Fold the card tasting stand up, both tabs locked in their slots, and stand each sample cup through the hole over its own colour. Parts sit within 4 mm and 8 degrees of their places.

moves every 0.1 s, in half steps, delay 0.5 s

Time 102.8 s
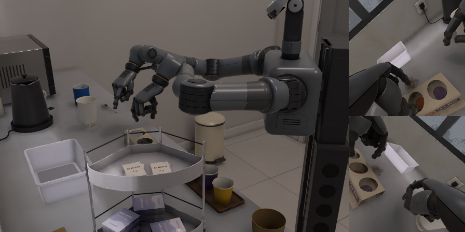C524 R445644615495600495435493424000t536577594i530610620m506540564r487538559e541625666 L471642572500600500586500552027t517484624i526423625m506456575r487460567e515595496

B487500520
L504498496 B475499538
R507492492 B465498554
L511494490501498502500 B459498562
R507494492 B457497564
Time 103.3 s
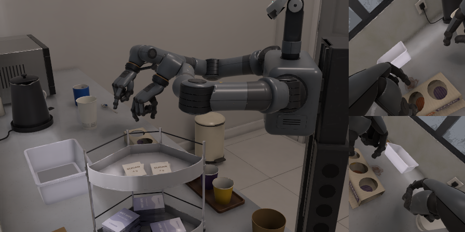C524 R445644614495600494435493424000t536577594i530610620m506540564r487538559e541625666 L471642571500600500586500552027t517484624i526423625m506456575r487460567e515595496

B458498561
B462498554
B471499540
R497500504 B482499526
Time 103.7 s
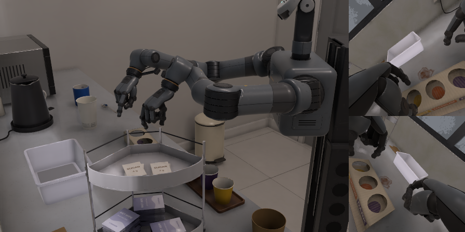C524 R453645592496600494445493417000t536577594i530610620m506540564r487538559e542625657 L483642552500600500578500562027t517484624i526423625m506456575r487460567e533595485

R496502504 L495502503 B493500509
R492506506 L489504505
hold
hold
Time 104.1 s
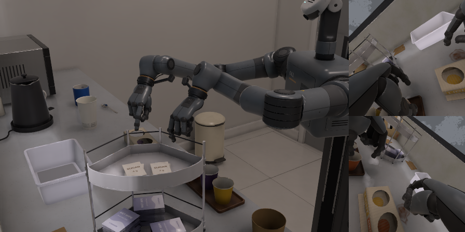C524 R470644561497600493461493408000t536577594i530610620m506540564r487538559e545625641 L507642528499600500565501576027t517484624i526423625m506456575r487460567e569595470

hold
L505498497
hold
hold
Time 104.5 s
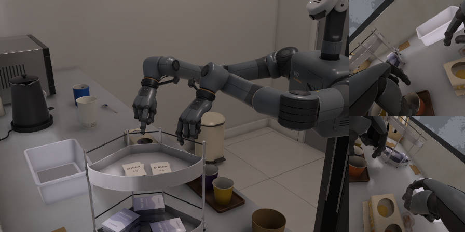C524 R472645557497600493463493407000t536577594i530610620m506540564r487538559e546625638 L510642525500600500563500577027t517484624i526423625m506456575r487460567e578595468

hold
hold
hold
Lt500504500i500495501m500500505
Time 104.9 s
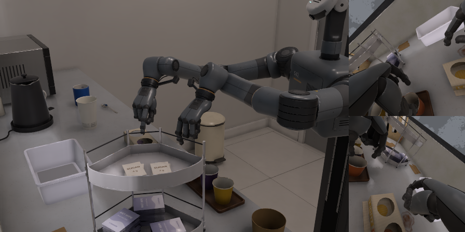C524 R473644557497600493463493407000t536577594i530610620m506540564r487538559e546625638 L511642525499600500563501578027t517484624i526423625m506456575r487460567e578595468

Lt500513501i501487502m500497523
Lt500522500i502478500m500474542
Lt500524498i502480498m500442541
Li502485497m500442523
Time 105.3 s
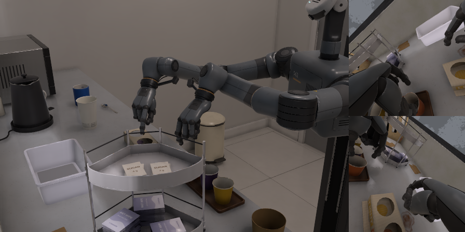C524 R473644557497600493464493407000t536577594i530610620m506540564r487538559e546625638 L511642525500600500563501578027t517484624i526423625m506456575r487460567e578595468

Lm500467505
Lm500486499
Lm500495500
R501498506500502500500 L503500496500504500500t500498501i500503501m500504500
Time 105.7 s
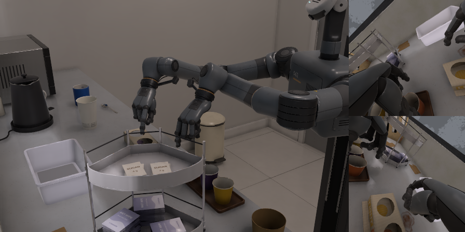C524 R473644557497600493464493407000t536577594i530610620m506540564r487538559e546625638 L511642525500600500563500578061t516501625i528405626m506443611r487460567e578595468

R504496527500510500500 L513500480500516500500t500492502i499509501m500510500
R509492554502520499500 L522498464500530500500t500495501i499505501m500499500
R513488572501528497500 L526496458500536500500t500487503i500506501m500504501r500500499
R515486584501534497500 L528498457500536500500t500499500i500500499m500504500r500501500
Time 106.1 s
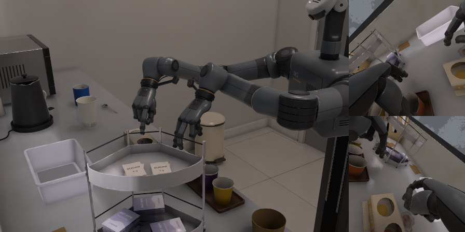C524 R473644557497600493464493407000t536577594i530610620m506540564r487538559e546625638 L511642525500600500563501578096t516512622i529395624m506395625r487460567e578595468

R513486589503536496500 L526498458500536500500t500500499i500502499m500504499r500501500
R513488589503534496500 L526498458500538500500t500502499i500501499m500503499r500500501
R513488589501534497500 L525500456502538499500m500502500r500499500
R515486589501534497500 L525500456502536499500t500498500i500502500
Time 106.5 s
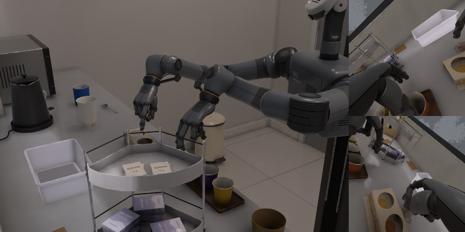C524 R474643567497600494451493413000t536577594i530610620m506540564r487538559e550627647 L515642518500600500577501564088t516505624i528403625m506398625r487460567e587595459

R514486587504534498500 L525498456500536500500t501484502i499509501m500509500r500500498
R512488588503536496500 L526498458500536500500t500498500i500499500m500501500r500501500
R511488590503536496500 L526498458500536500500i500497500m500498500r500500501
R511488586503532496500 L525500456499536498500r500500501
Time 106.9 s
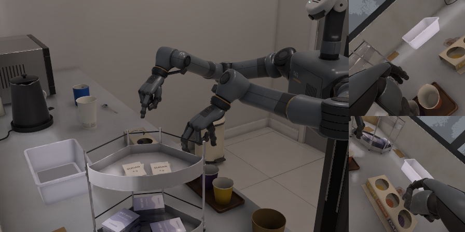C524 R477640587497600496429495429000t536577594i530610620m506540564r487538559e558627661 L521642509499600500592501540083t516504624i528405625m506404624r487460567e603594448

R511488575504528498500 L527500455499536498500
R509490558502522499500 L525500456502536499500
R504496531502512499500 L525508456502536499500
L523520457500536500500
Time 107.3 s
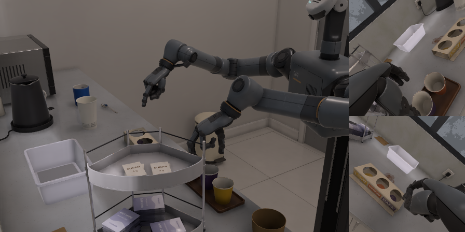C524 R479637604498600497415497448000t536577594i530610620m506540564r487538559e564626670 L526642501499600500599501516072t517497625i528408625m506408625r487460566e616591444

L521534461500532500500
L518538469500526500500
L510524484499514498500
L503508496
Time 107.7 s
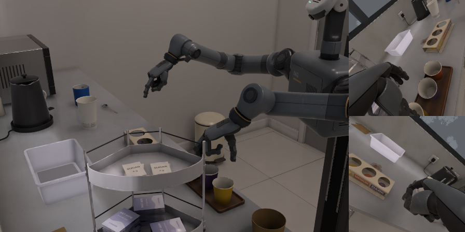C524 R481635619498600499406498465000t536577594i530610620m506540564r487538559e572623677 L531642492500600500599500489079t516501624i528405625m506405625r487460567e633586443

hold
L500500500500500500500
hold
hold
